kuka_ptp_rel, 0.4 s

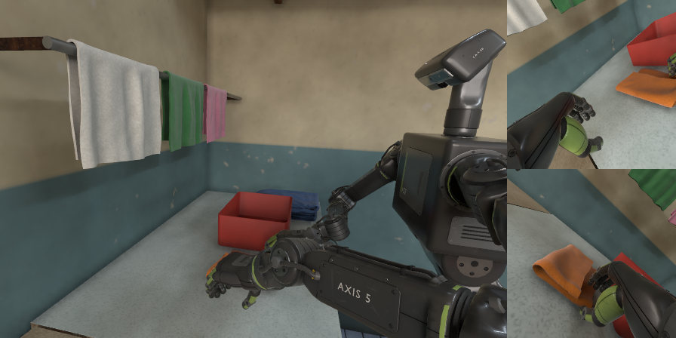R joints 38 29 -82 118 -20 -84 83, 439 -39 27, 42 2 -91, 91 4 42, 40, tips 15 19 124, 21 74 125, 4 74 126, -13 75 121, -28 76 110. L joints 61 76 -77 116 62 -28 29, 481 259 121, 18 -23 -96, -90 37 -26, 40, tips 15 -19 124, 21 -74 125, 4 -74 125, -13 -75 121, -28 -76 110. Torso joints 464. Base. Camera 347 701 487, 23 -95 -21, -97 -24 4

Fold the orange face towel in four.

R: GRIP(28.3)
R: SET_thumb({thumb_x 0.0, thumb_y 4.4, thumb_z -0.1})
R: SET_index({index_x 0.0, index_y -6.1, index_z 0.0})
R: SET_middle({middle_x 0.0, middle_y -7.3, middle_z 0.1})
R: SET_ring({ring_x 0.0, ring_y -4.0, ring_z 0.0})
R: SET_little({little_x 0.0, little_y -2.8, little_z 0.2})
